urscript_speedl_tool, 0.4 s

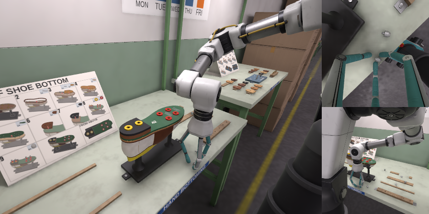R 148 470 470, 0 100 0, 85 0 -53, 24, tips 0 -18 199, 16 10 199, -16 9 200. Base. Camera 482, 2 45 89, 100 -5 0

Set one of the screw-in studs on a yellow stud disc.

speedl(in_tool([0.000, 0.000, 0.000, 0.00, 0.00, 0.00]), a=5)
rq_move(255)
set_thumb([0.000, 0.011, -0.002])
set_index([-0.011, -0.007, -0.004])
set_middle([0.011, -0.007, -0.005])
set_base([0.000, 0.000, 0.000])
